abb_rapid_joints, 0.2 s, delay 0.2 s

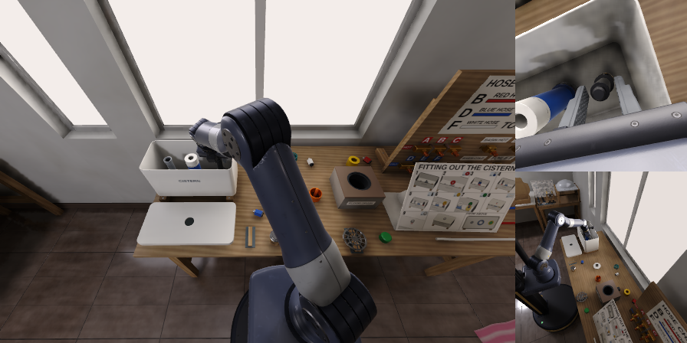R joints -36 51 67 -18 48 -129, 578 320 192, 34 -3 -94, -8 -100 1, 39. Torso joints 532. Base. Camera 17 155 802, 63 0 -77, 0 -100 0
MoveAbsJ [-36.4,51.5,66.6,-18.0,48.0,-128.6], vmax, fine, tool0;
g_MoveTo 39.4;
Set_torso [531.9];
Set_base [0.0,0.0,0.0];

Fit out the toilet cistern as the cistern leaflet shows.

MoveAbsJ [-32.8,56.9,54.0,-3.7,65.0,-141.2], vmax, fine, tool0;
